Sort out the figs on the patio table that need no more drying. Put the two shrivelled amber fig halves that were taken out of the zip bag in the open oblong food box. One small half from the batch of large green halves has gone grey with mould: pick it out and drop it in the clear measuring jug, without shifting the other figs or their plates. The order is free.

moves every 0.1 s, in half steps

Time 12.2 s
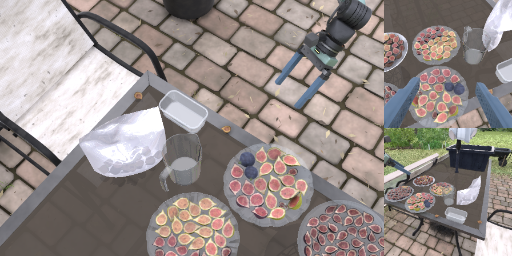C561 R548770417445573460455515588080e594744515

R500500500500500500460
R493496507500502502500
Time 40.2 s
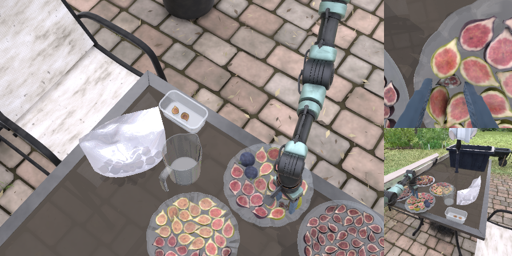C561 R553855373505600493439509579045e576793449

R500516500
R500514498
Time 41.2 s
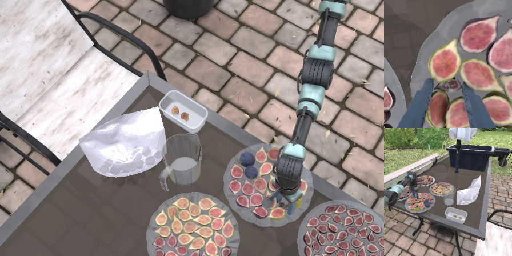C561 R553858373506600493439510579039e575793448

hold
hold
hold
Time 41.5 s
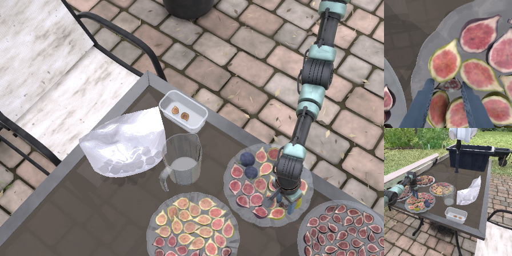C561 R553858373506600493439509579038e575793448

R500500500500500500497
R500500500500500500496
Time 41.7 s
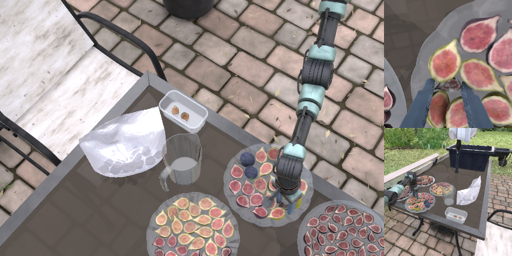C561 R553858373506600493439509579037e575793448

R498498502500504500509
R498496504500510500497
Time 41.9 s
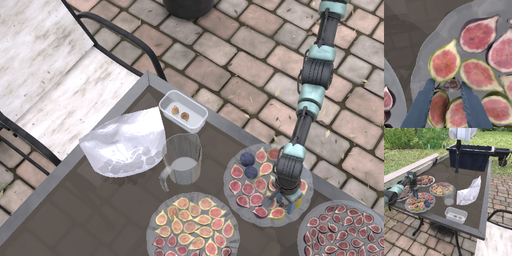C561 R553858373506600493440509580036e575793449

R496494504500514500496
R496492504500514500509
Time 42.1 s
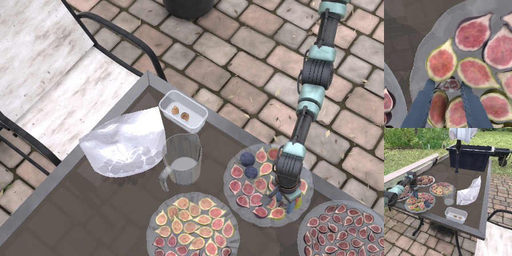C561 R553857374506600492445510583036e576794449

R498480502500508500497
R500468500e511496495
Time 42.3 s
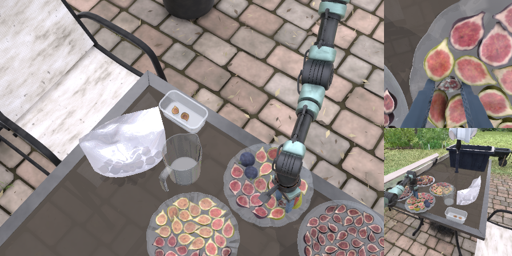C561 R552856374505600492448510585037e576795449

R496450500500500502509
R489436505500500504500
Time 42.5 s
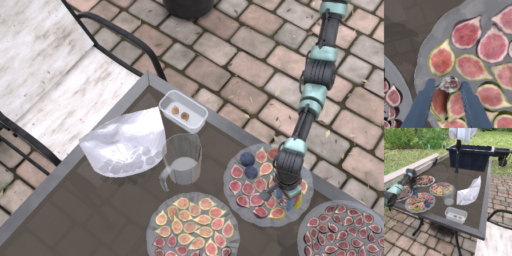C561 R552850374505600492448510585036e577794449

R470426513497502510500
R449420523494504515500
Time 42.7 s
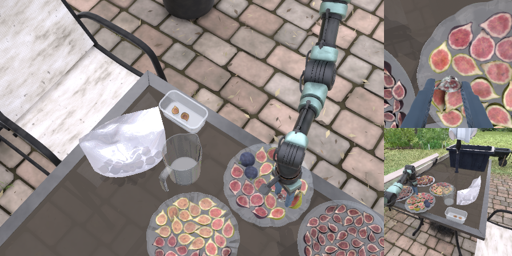C561 R549842375501600490448509585037e577795449

R437418528494504519500
R430420531494502519500
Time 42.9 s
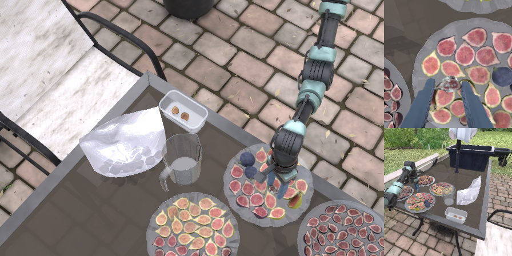C561 R542833378494599488449508585037e576796450

R422428534494502521500
R414438537492504521500
